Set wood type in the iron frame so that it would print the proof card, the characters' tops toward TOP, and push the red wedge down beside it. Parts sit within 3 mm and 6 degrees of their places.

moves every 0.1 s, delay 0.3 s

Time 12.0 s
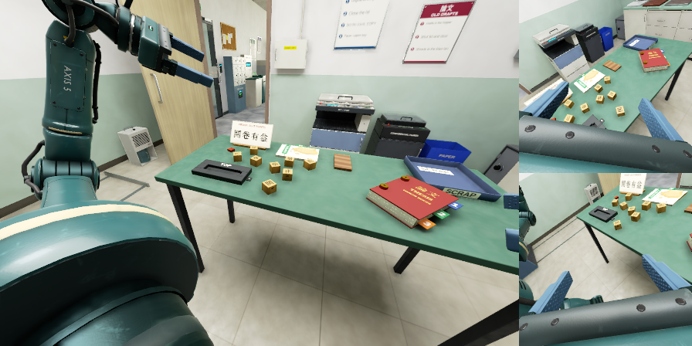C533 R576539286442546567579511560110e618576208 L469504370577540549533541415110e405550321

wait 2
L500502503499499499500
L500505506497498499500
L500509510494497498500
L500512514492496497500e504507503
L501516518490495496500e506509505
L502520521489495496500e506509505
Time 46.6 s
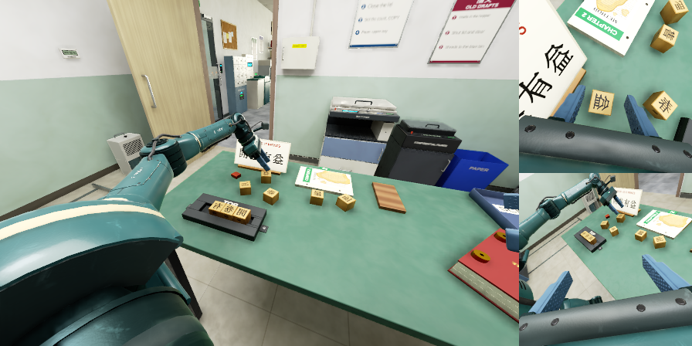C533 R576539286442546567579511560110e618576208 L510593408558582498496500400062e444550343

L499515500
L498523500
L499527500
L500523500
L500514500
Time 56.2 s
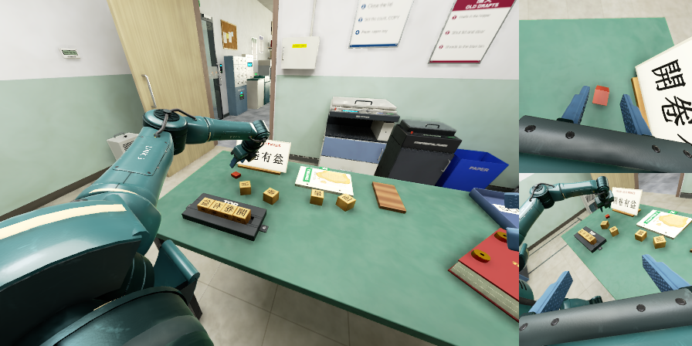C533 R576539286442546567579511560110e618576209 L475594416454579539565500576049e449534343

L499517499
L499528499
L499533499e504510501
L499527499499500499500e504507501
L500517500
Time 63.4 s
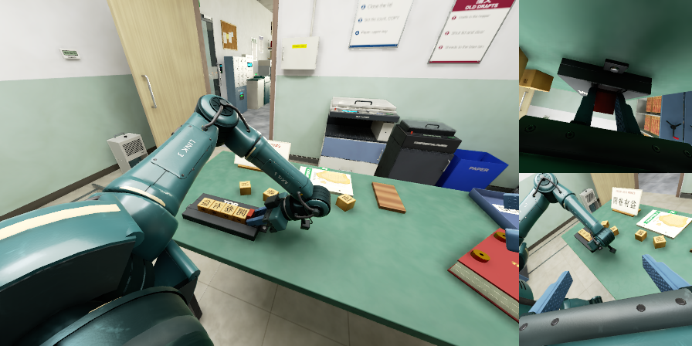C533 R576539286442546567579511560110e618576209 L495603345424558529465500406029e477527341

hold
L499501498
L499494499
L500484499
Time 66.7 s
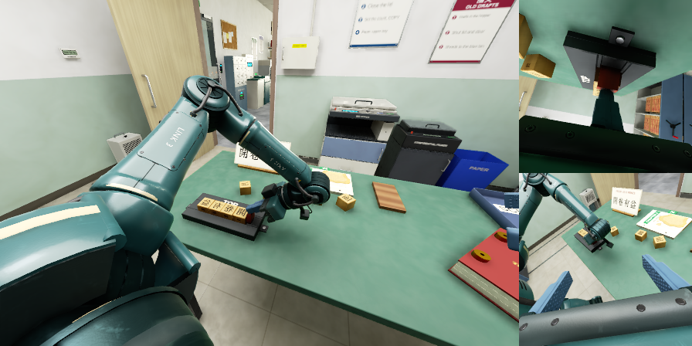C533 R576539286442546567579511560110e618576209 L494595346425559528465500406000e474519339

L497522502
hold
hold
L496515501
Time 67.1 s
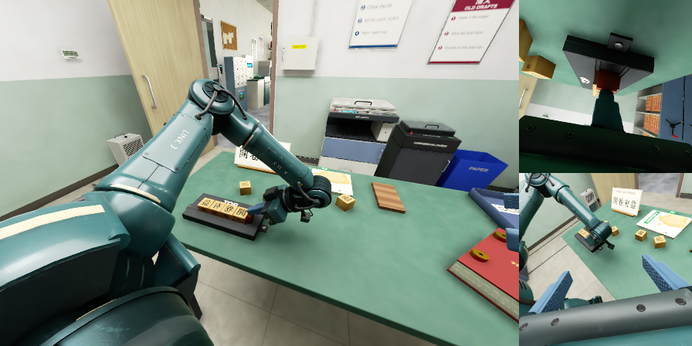C532 R576539286442546567579511560110e618576209 L494597346424558529465501406000e476520340

hold
L496514501
L496507501
L497498501497500497540
L499483501498500498540e490485497
L504466499500500499540
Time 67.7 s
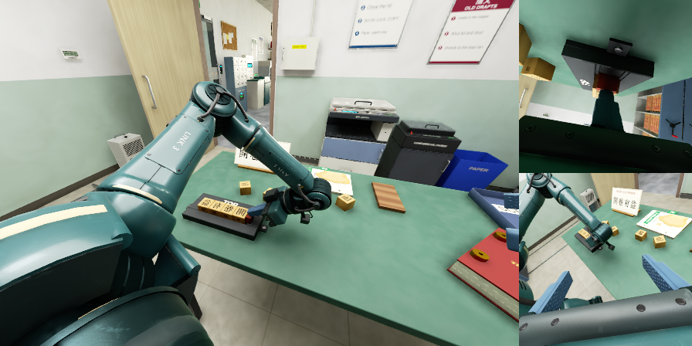C532 R576539286442546567579511560110e618576209 L494598346424557529465501406000e477521340

L515457494500500499540
L524458491500500500540
L524467492500500500540
L517477494500500500540
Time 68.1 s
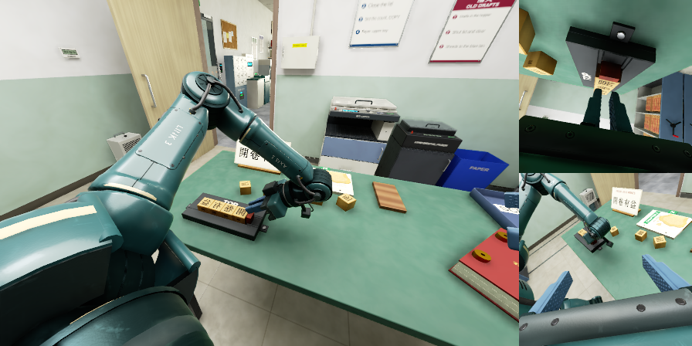C533 R576539286442546567579511560110e618576209 L495590345425560528465500406018e474516338

L508488497500500500535
hold
hold
L500501500
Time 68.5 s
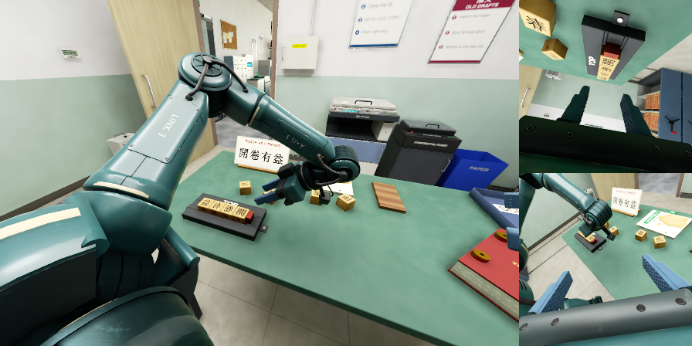C533 R576539286442546567579511560110e618576209 L503576342425560528465500406054e477509335

hold
hold
hold
hold
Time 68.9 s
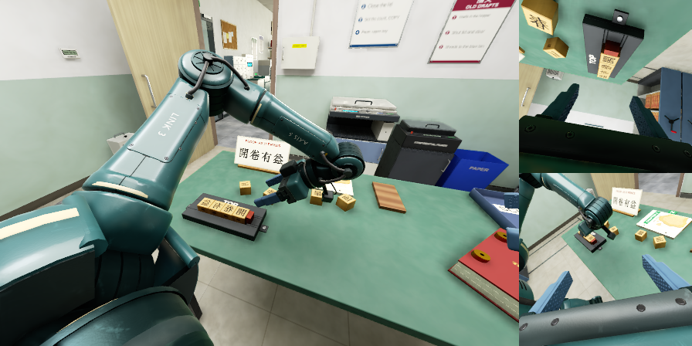C533 R576539286442546567579511560110e618576209 L504575342425560528465500406080e478509334

hold
hold
hold
hold
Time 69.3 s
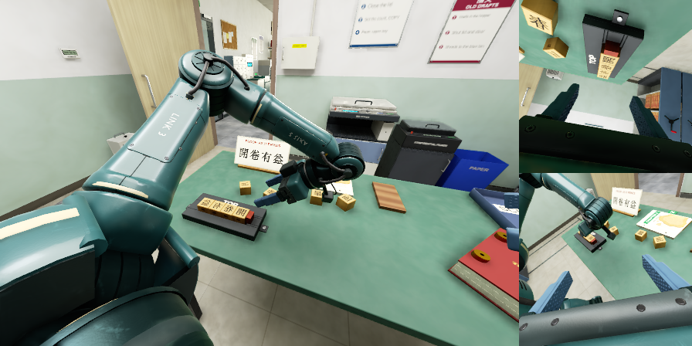C533 R576539286442546567579511560110e618576209 L504575342425560528465500406080e478509334

hold
hold
hold
hold
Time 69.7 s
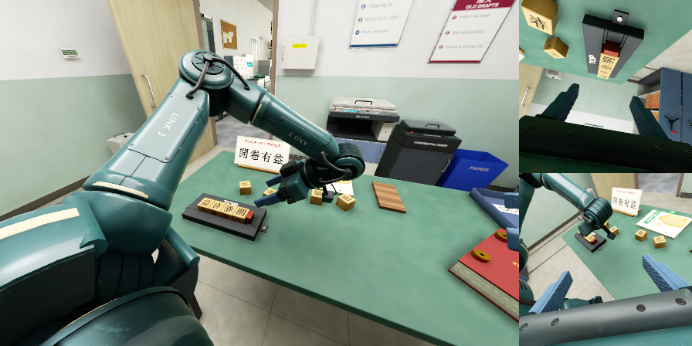C533 R576539286442546567579511560110e618576209 L504575342425560528465500406080e478509334

done
